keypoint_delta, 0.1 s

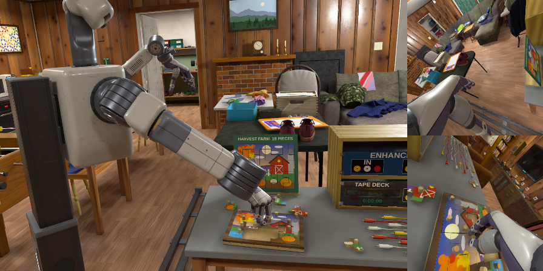R 164 576 1038, 1 100 -1, 73 -2 -69, 2, tips 15 38 125, 24 56 126, 7 55 126, -10 43 57, -22 41 52. L -107 164 1527, 0 100 0, -82 0 -58, 96, tips 15 12 123, 21 -106 124, 4 -106 125, -13 -107 122, -28 -104 102. Base. Camera 611, -1 25 97, 100 6 0

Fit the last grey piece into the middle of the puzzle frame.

R500502500497500503503500497t500498500i500502500m500502500r500500500l501499501 L500500500 B500500500
